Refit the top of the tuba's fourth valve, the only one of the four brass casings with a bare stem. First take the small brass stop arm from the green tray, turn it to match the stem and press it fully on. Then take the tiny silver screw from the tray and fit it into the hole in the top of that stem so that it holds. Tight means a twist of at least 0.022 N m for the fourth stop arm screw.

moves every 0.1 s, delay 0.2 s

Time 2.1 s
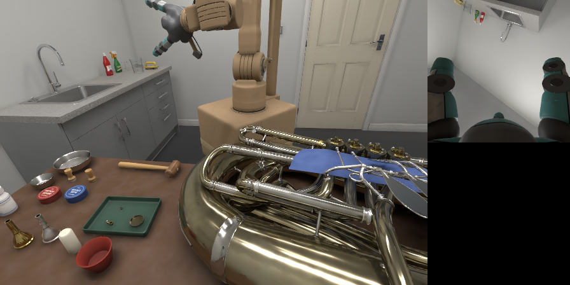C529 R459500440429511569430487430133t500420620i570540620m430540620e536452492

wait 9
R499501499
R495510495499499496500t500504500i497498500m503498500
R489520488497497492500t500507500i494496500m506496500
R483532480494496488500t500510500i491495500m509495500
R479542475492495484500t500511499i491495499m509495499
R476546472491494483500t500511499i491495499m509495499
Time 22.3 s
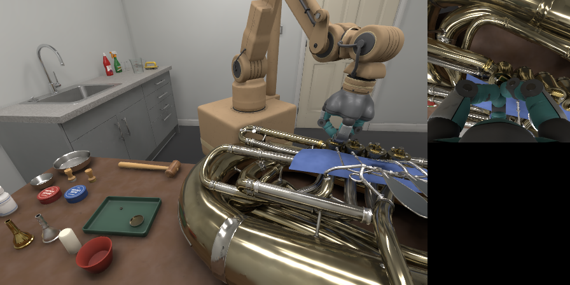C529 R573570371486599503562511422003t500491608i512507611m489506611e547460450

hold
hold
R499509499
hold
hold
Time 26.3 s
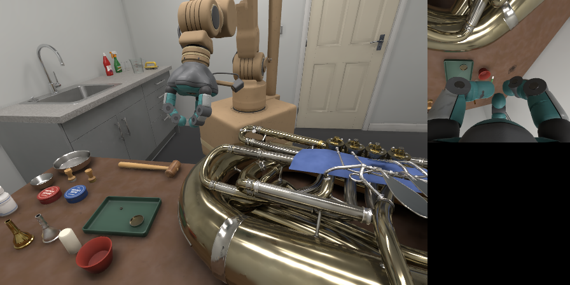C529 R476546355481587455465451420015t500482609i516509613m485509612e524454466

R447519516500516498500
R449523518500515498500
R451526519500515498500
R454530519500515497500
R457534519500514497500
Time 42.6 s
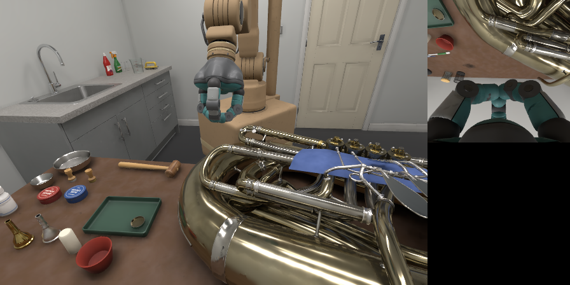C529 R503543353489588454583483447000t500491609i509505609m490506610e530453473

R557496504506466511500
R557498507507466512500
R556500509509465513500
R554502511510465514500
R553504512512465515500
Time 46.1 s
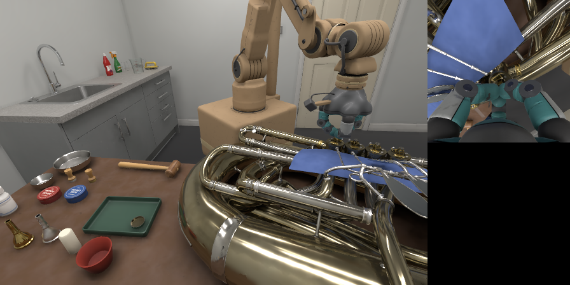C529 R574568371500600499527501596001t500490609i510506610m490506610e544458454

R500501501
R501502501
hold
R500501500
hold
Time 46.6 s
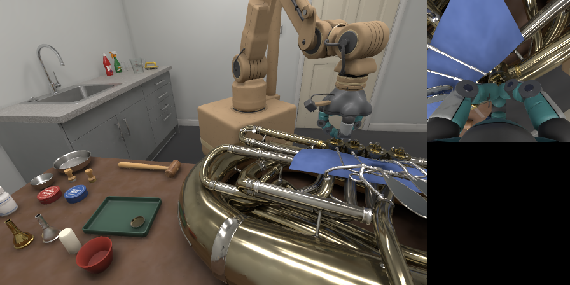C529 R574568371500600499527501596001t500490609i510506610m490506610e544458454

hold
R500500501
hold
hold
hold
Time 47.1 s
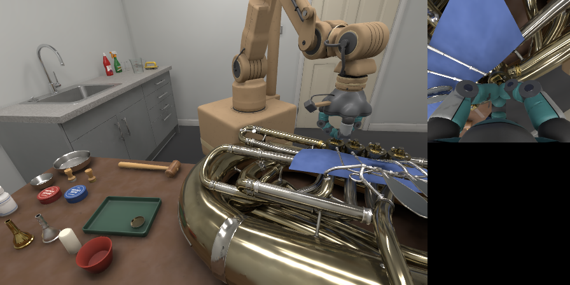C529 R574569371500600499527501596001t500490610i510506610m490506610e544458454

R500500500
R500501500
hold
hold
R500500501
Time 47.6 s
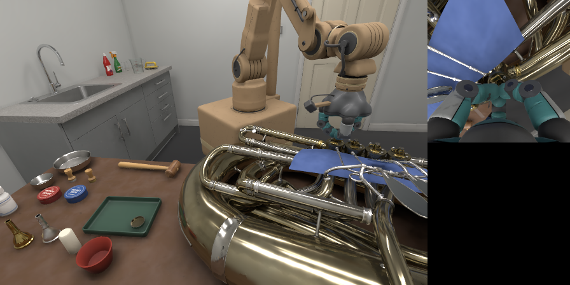C529 R574569371500600499527501596000t500490609i510506610m490506610e544458453

hold
R501500502
R501500502
hold
hold
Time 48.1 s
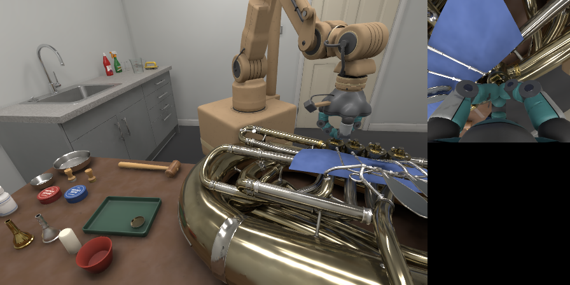C529 R574569372500600499527501596001t500490610i510506610m490506610e544458454

R500499502
hold
R501499502
Rt500502498
hold
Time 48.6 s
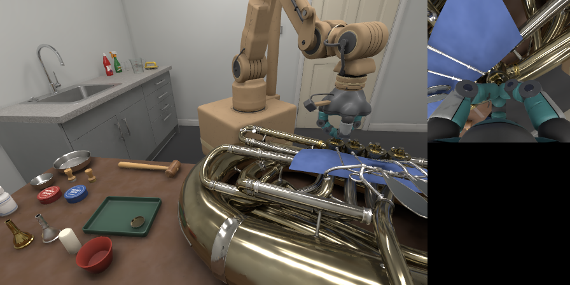C529 R574568372500600499527501596001t500490610i510506610m490506610e544458454

hold
R500499501
hold
R500499501
hold
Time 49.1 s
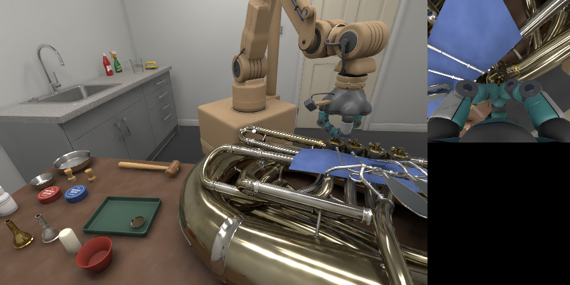C529 R574568372500600499527501596001t500490610i510506611m490506610e544458455

hold
R500499502
R500498503
hold
hold
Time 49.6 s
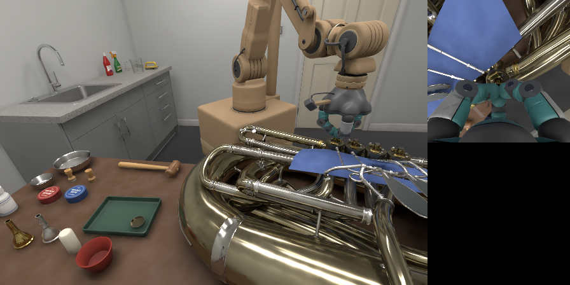C529 R574568373500600499527501596001t500490610i510506610m490506610e544458455

hold
hold
R500500501
hold
hold
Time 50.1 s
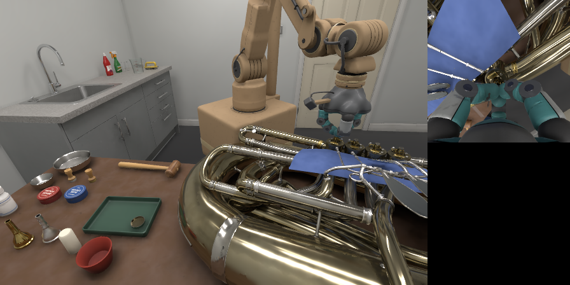C529 R574568373500600499527501596001t500490610i510506610m490506610e544457455

R501500502
R501499502
hold
R500500501
hold
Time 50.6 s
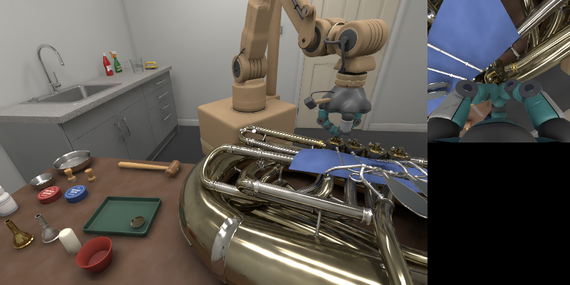C529 R575567373500600499527501596001t500490609i510506610m490506610e544457456

hold
hold
R499500499
R498500499
R498500499
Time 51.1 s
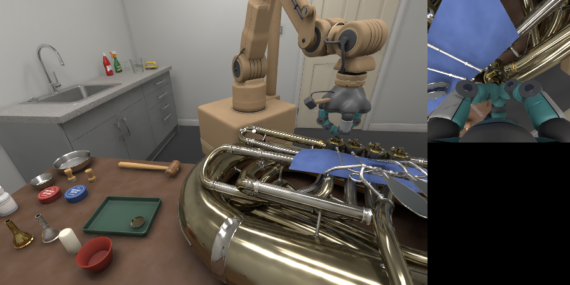C529 R575567373500600499527501596001t500490609i510506610m490506610e544457456

hold
hold
hold
hold
hold
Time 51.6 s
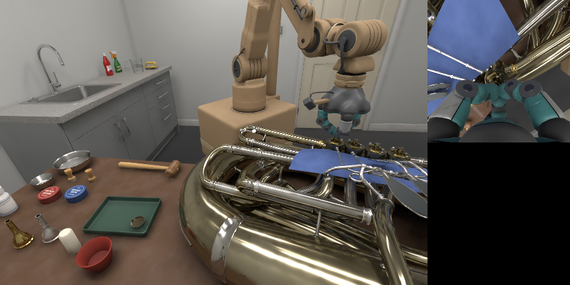C529 R574568373500600499527501596001t500490609i510506610m490506610e544457455

hold
R499500499
R499500498
hold
R500500499
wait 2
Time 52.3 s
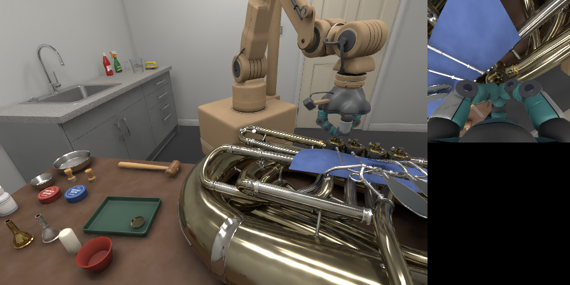C529 R574568372500600499527501596001t500490609i510506610m490506610e544458455

hold
hold
R499500499
R499500498
hold
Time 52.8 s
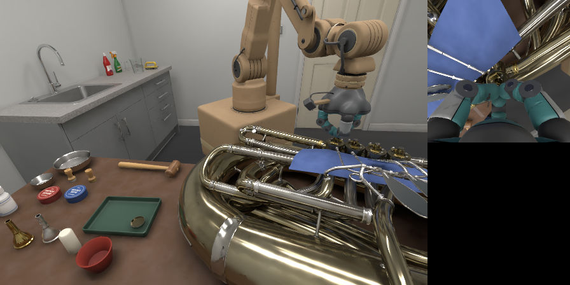C529 R574568372500600499527501596001t500490609i510506610m490506610e544458455

hold
hold
R500499500t500501499
R500499500500498500500t500498500i501500500m499501500
R500499500500489500500t500494500i503502501m497502501
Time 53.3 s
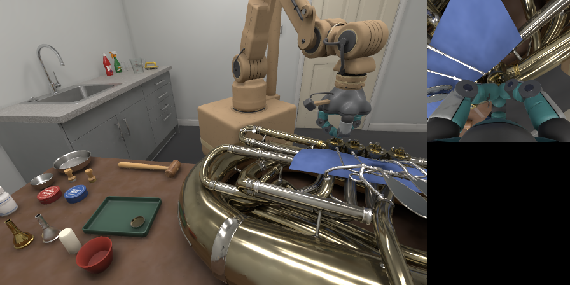C529 R574568371500600499527501596001t500490609i510506610m490506610e544458454

R500499500500479500500t500494500i504502502m496502502
R500499500500474500500
R500500501500476500500
R500501501500485500500
R500501500
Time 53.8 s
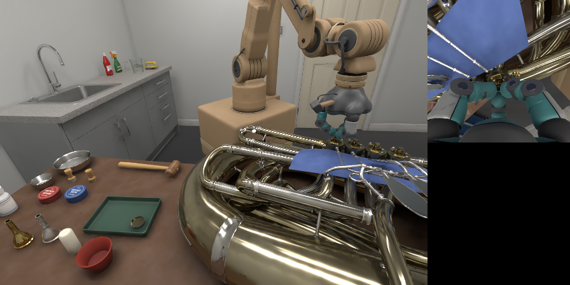C529 R574567372500600499492501600010t500484609i513508612m487508612e544458455

hold
hold
hold
Rt500503500i497499499m503499499
R500500500t500505500i496498498m504498498
hold
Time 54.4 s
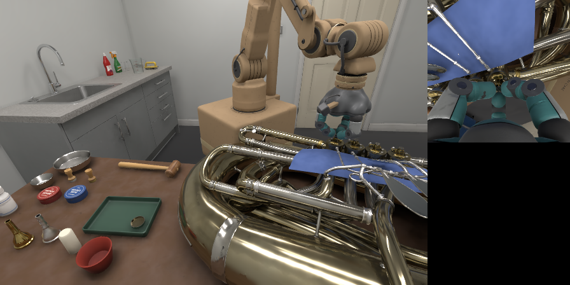C529 R574568371500600499487501599010t500484609i513508612m487508612e544458454

Rt500505500i496498498m504498498
Rt500504499i496498498m504498498
Rt500504499i500500499m500500499
Rt500501499i498499498m502499498
Ri497499497m502499497
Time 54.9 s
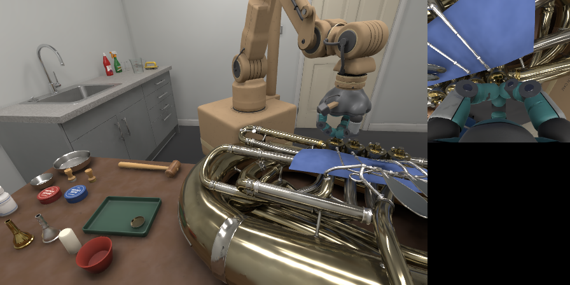C529 R574568372500600499487501599001t500490610i510506611m490506611e544458454

Rt500501498i496498497m504498497
hold
R500500500500512500500
R500500500500534500500
R500500500500550500500t500503498i495497495m505497495
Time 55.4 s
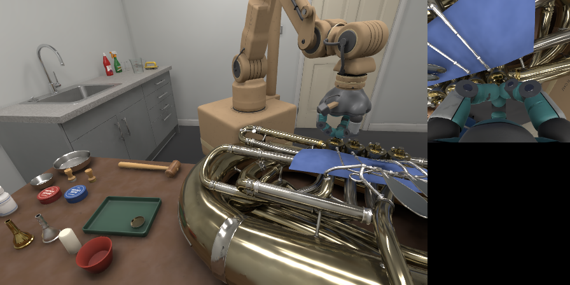C529 R574568372500600499494501600001t500490609i510506611m490506611e544458454

R500500500500555500500t500504496i493496493m507496493
R499500500500555500500
R499500500500555500500
R500500500499556500500
R500500500499556500500
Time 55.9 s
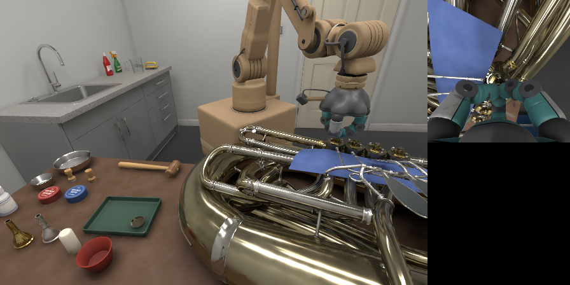C529 R574568372500600500586501551001t500490609i510506611m490506611e544458454

R500500500500556500500
R500500500500555500500
R500500500500555500500
R499500500500556499500
R499500500499556499500
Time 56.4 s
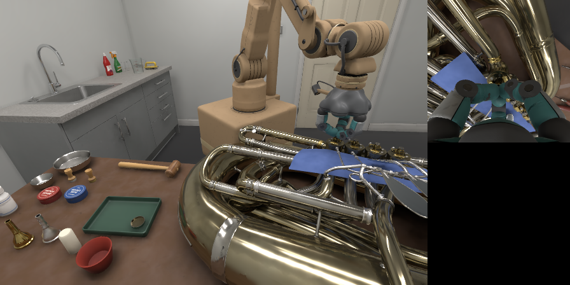C529 R574568372499600500592501461001t500490609i510506611m490506611e544458454

R500500500500555500500
R500500500500555500500
R500500500500556500500
R500500500500556500500
R500500500499555500500
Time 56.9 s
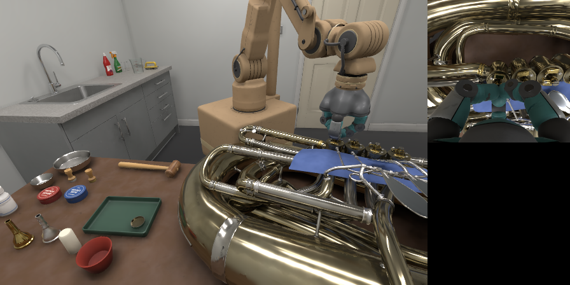C529 R574568372499600500502500400001t500490609i510506611m490506611e544458454

R500500500499555500500
R500500501500556499500
R500500500500556499500
R500499500500555500500
R500499500500555500500
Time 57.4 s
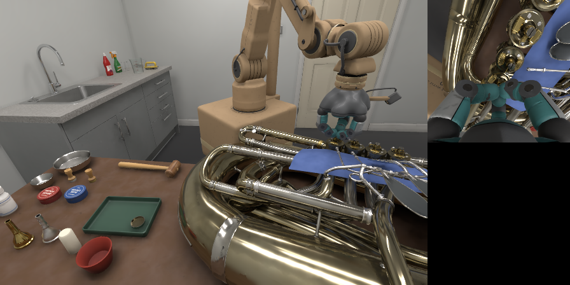C529 R574568371500600500421500439001t500490609i510506611m490506611e544458454

R500500500499556500500
R500500500499556500500
R500499500500555500500
R500499500500555500500
R500500500500556500500
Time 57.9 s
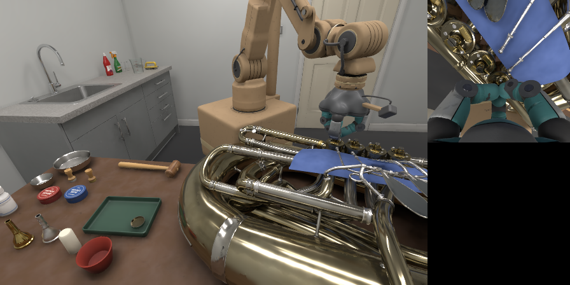C529 R574568372500600500407500538001t500490609i510506611m490506611e544458454

R500500500499543500500
R500499500499521500500
hold
hold
Rt500503498i495497495m505497495
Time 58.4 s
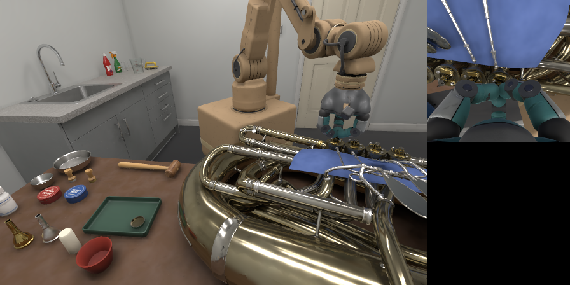C529 R574568372500600499445501584001t500490609i510506611m490506611e544458454

R500498500t500501499i498499498m502499498
Rt500499500i501500500m499500500
R500497500500496500500
R500498500501477500500t500497500i502501501m498501501
R500499500501456500500t500494500i504502502m497502502
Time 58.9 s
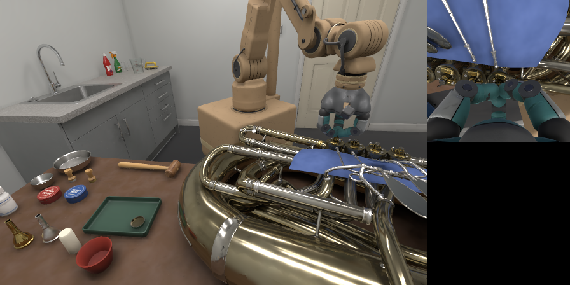C529 R574567372500600499443501582002t500489609i510506611m490506611e544458455

R500500500500447500500
R500499500500445500500i502501501
R499499500500444500500
R499500500500444500500
R500500500500445500500
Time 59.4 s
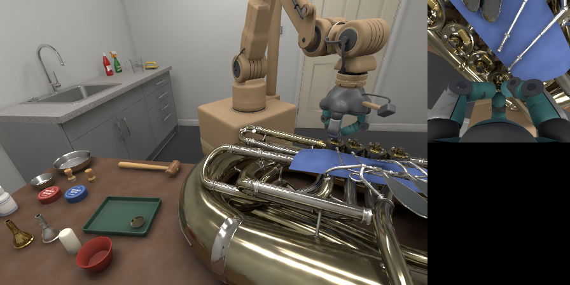C529 R574567371500600499400500503011t500483609i513508612m487507612e544458455

R500500500500445500500
R500500500500444500500
R500499500501445500500
R500499500501445501500
R500500500500444500500
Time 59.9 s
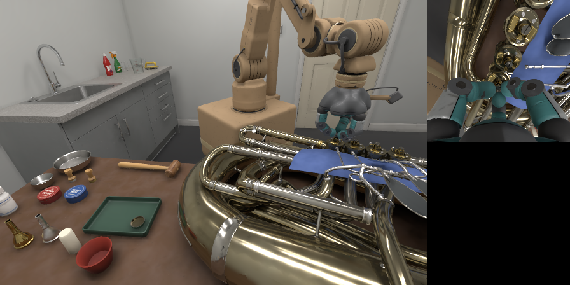C529 R574567371500600500456500410011t500483609i513508612m487508612e544458455

R500500500500444500500
R499500500500445500500
R500500500500445500500
R500499500500445500500
R500499501500444501500
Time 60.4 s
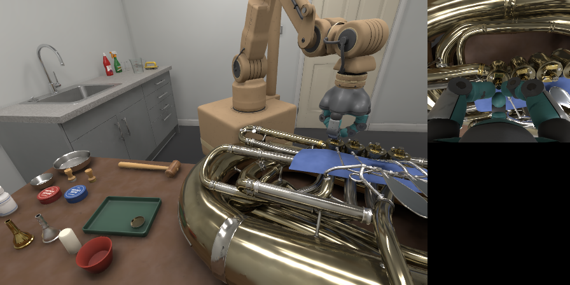C529 R574567371500600499555499416011t500483609i513508612m487508612e543458455

R500500501500444501500
R500500500501444500500
R500500500501445500500
R500500500500445500500
R500499500500444500500
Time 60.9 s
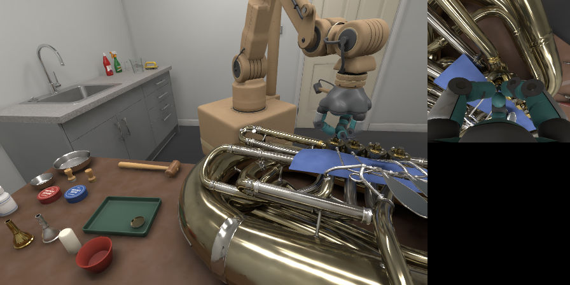C529 R574567371500600500600500495011t500483609i513508612m487508612e544458455

R500499500500444500500
R500500500500445500500
R500500501500445500500
R500500501500445500500
R500499500500444500500
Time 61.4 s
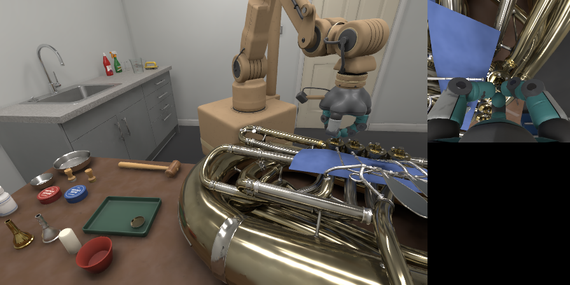C529 R574567372500600500546500589011t500483609i513508612m487508612e544458455

R500500500500448500500
R500501500500468500500
R499502500
R499502500499498500500
hold
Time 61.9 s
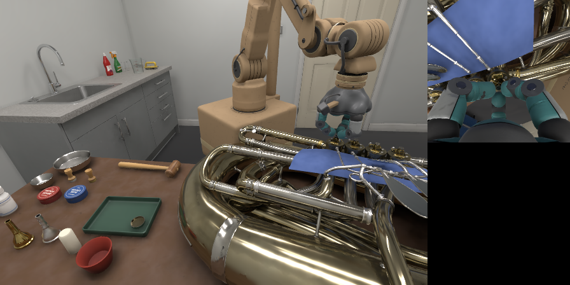C529 R574568371500600500487500599011t500483609i513508612m487508612e544458454

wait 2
Rt500501501i498499499m502499499
Rt500505500i496498497m504498497
Rt500505500
Rt500505500i496498498m504498498
Rt500505499i497498498m503498498
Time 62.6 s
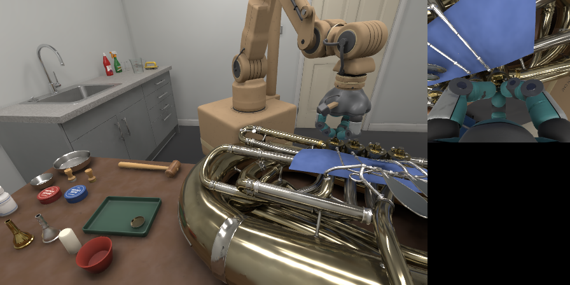C529 R574568371500600499487501599005t500486610i511506611m489506611e544458454

Rt500504499i501500500m500500499
Rt500501499i499499498m501499498
Ri497498497m503498497
Rt500500499i497498498
Rt500501499
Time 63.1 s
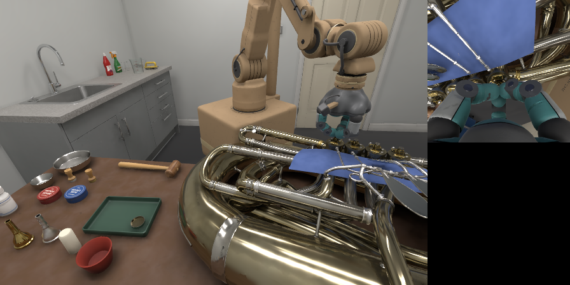C529 R574568371500600499487501599002t500490609i510506610m489506610e544458454

R500500500500504500500t500503498i495497496m505497496
R500500500500523500500t500501499i497498497m503498497
R500500500500544500500
R500500500500554500500t500501499m504498497
R500500499500555500500t500503497i495497494m506497494
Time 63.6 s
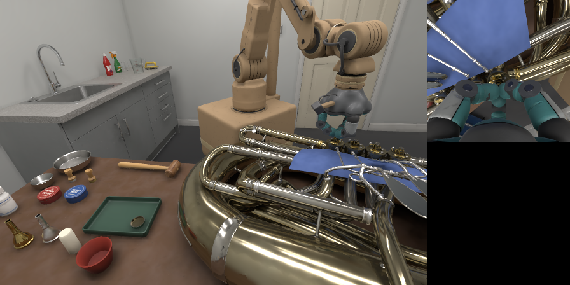C529 R574568372500600499521501598001t500490609i510506610m490506611e544458454

R500500499500556500500i494497494m506496494
R499500500500556500500
R499499500500555500500
R499499500500555500500
R500500500499556500500
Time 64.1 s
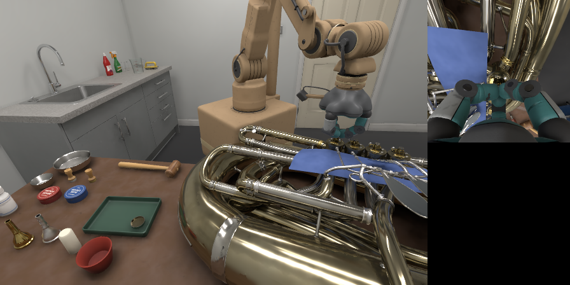C529 R574568372499600500598501522001t500490609i510506610m490506610e544458454

R499500500499556500500
R499499500500555499500
R499499500500555499500
R499499500500556500500
R500499501500556500500
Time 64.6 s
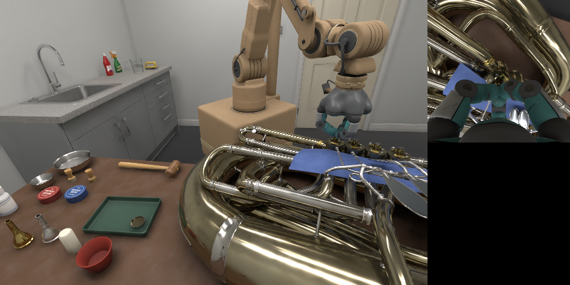C529 R574568371500600499568500427001t500490609i510506610m490506611e544458454

R500500501500556500500
R500499501500555500500
R500499500499555500500
R500500500499555500500
R499499500499556499500
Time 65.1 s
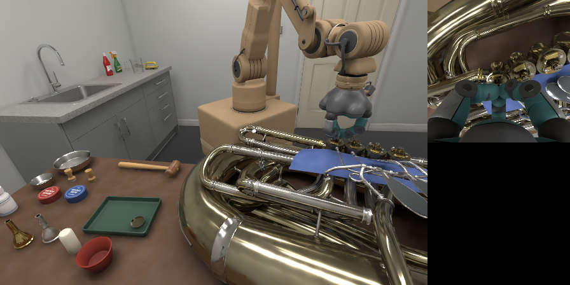C529 R574568371499600499471499404001t500490609i510506610m490506611e544458454

R499499500500556499500
R500500501500555500500
R500500500500555500500t500503497i495497495
R500500500499556500500
R500499500499556500500t500503498
